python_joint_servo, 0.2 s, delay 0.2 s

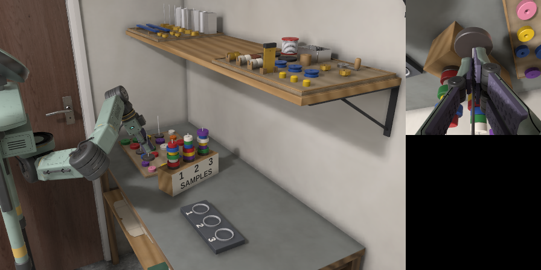R joints 71 107 -59 127 -82 100 -98, 633 -49 170, 38 -15 -91, 38 92 0, 1. Torso joints 576. Base. Camera 206 -1404 822, 41 82 -39, 89 -45 -2
arm.servo_j([1.243, 1.864, -1.027, 2.220, -1.427, 1.749, -1.713])
arm.gripper.move(0.001)
torso.move(0.576)
base.move(0.000, 0.000, 0.000)

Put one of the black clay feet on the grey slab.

arm.servo_j([1.531, 1.791, -1.015, 2.175, -1.445, 1.704, -2.047])
arm.gripper.move(0.000)
torso.move(0.575)
